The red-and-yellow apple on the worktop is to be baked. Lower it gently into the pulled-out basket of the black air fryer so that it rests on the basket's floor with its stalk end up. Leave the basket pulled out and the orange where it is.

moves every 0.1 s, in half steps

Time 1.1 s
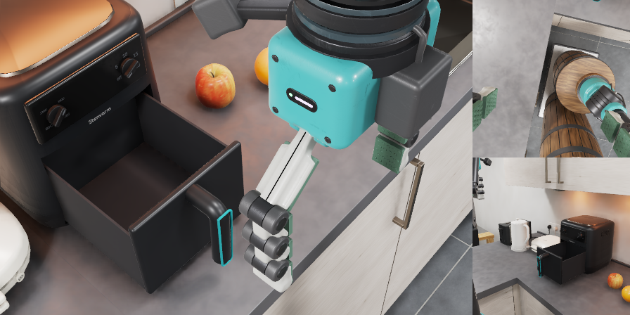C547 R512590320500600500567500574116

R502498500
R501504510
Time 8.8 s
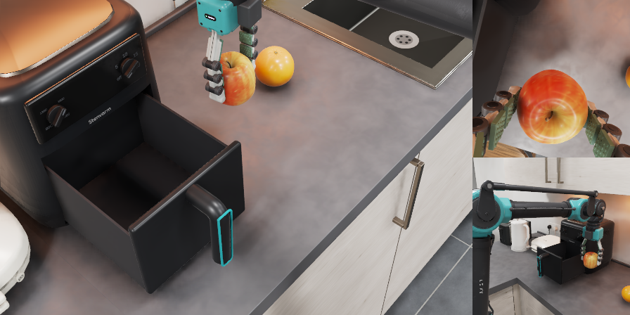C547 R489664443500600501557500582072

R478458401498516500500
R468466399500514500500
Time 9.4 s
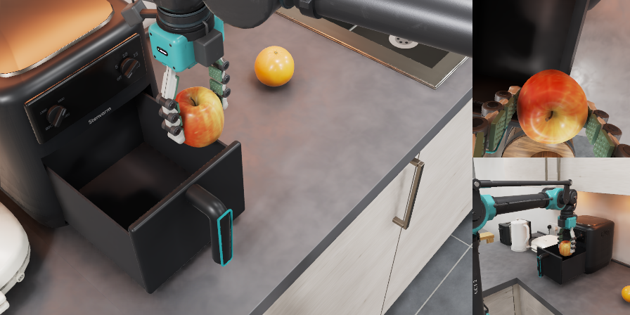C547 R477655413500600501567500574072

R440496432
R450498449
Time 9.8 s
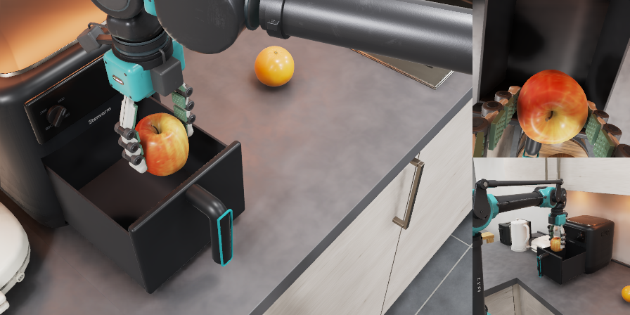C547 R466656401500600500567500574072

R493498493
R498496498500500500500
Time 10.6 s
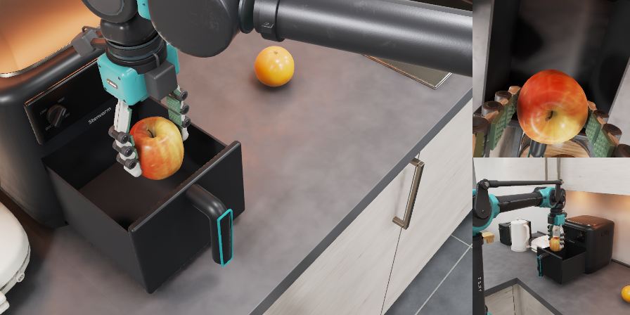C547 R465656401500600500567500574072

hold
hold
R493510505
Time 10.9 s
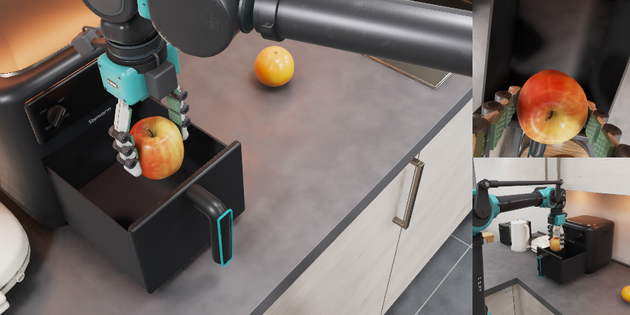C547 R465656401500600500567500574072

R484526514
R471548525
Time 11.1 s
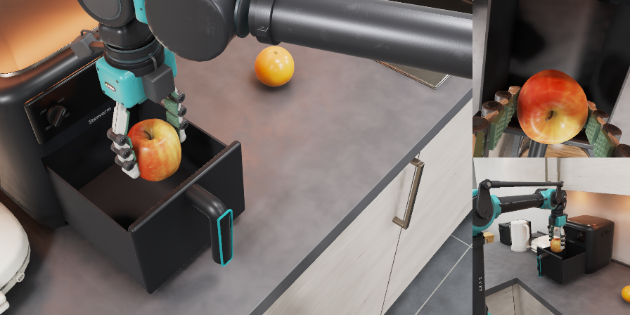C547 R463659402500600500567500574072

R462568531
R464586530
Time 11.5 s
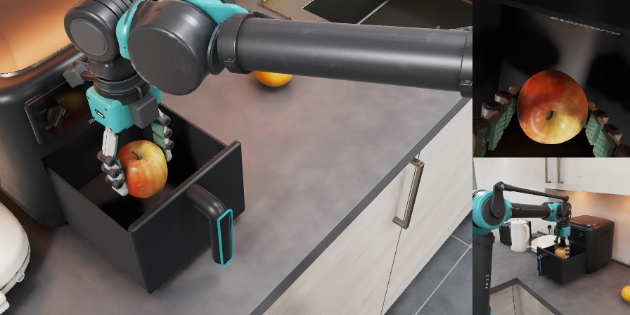C547 R456677408500600500567500574072

R491578507
R498556504500498500500
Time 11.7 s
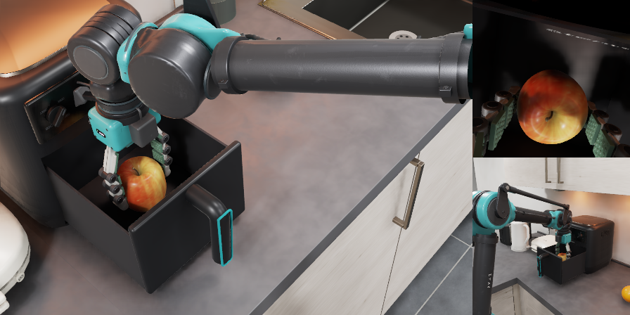C547 R455686409500600500567500574072

R500536500
R500522500
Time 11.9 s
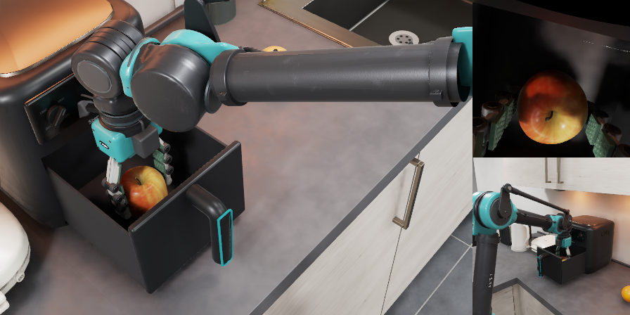C547 R455691410500600500566500575072

R500514498
hold
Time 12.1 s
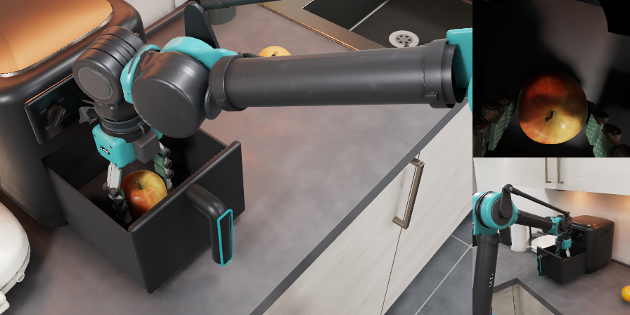C547 R454693410500600500566500575072

R502500498
hold
hold
R502502498500500500526
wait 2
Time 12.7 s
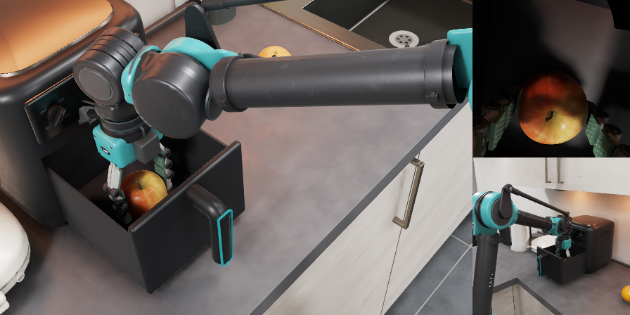C547 R455693410500600500566500575072

hold
hold
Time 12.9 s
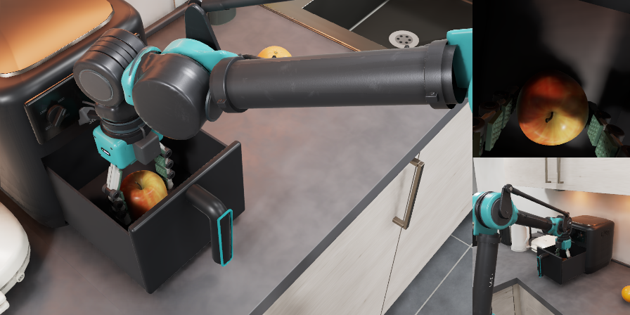C547 R455693410500600500566500575080

hold
hold
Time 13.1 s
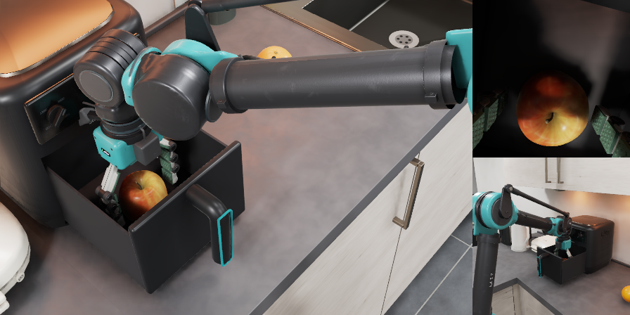C547 R455693410500600500566500575098

hold
R502486500
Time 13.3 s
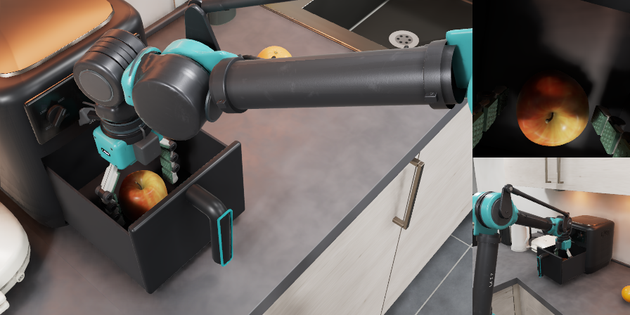C547 R455693410500600500566500575098

R502472498
R509448493
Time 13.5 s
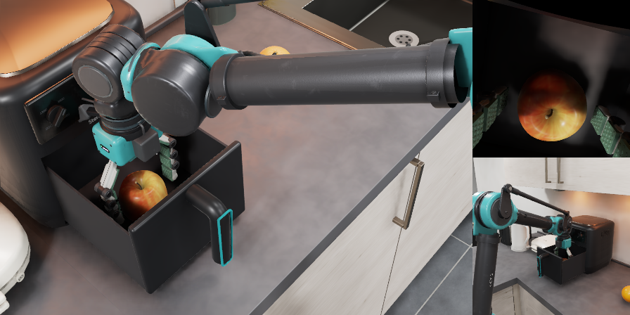C547 R455691410500600500566500575098

R516426486
R525410477
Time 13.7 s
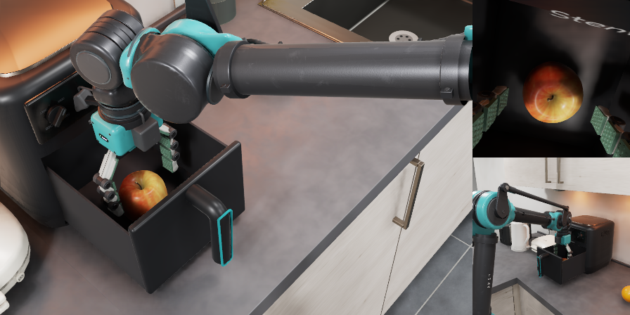C547 R456683408500600500566500575098

R534404470
R541404465
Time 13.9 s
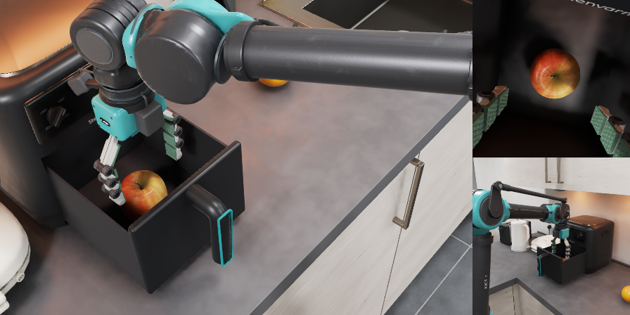C547 R459673405500600500566500575098

R543406463
R541410463
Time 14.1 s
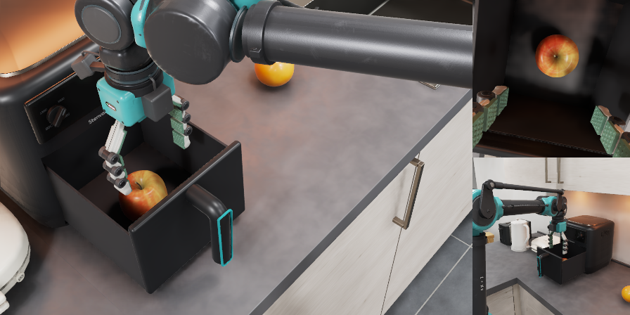C547 R464664402500600500566500575098

R536418466
R529436475
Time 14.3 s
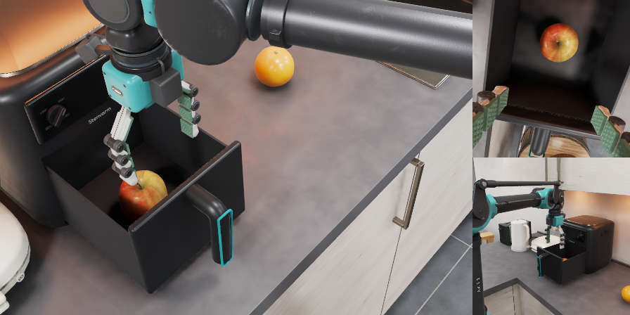C547 R467655398500600500566500575098

R520454484
R511474489
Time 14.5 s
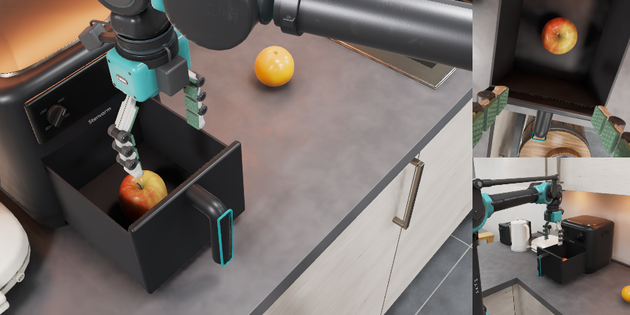C547 R470650396500600500566500575098

R505488495
hold
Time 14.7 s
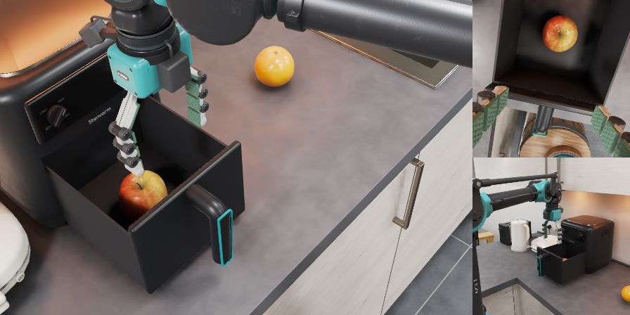C547 R470649396500600500566500575098

hold
hold
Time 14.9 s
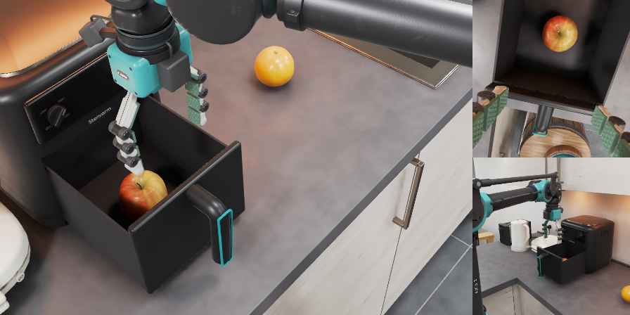C547 R470649396500600500566500575098

hold
hold
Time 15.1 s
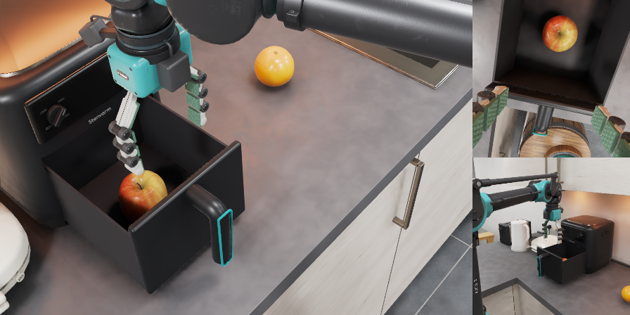C547 R470649396500600500566500575098

hold
hold
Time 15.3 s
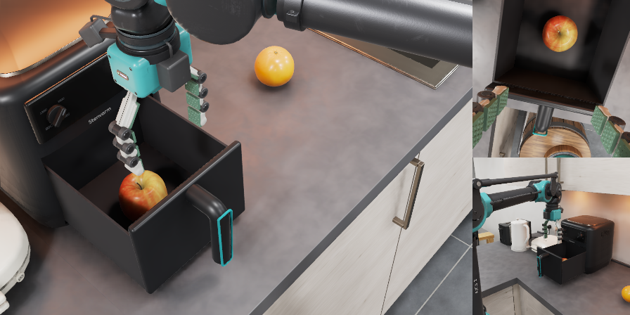C547 R470649396500600500566500575098

hold
hold
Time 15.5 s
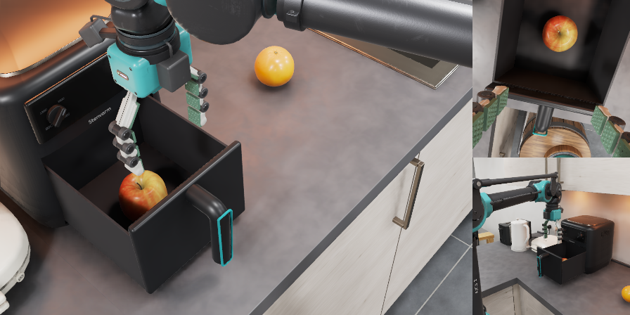C547 R470649396500600500566500575098

done
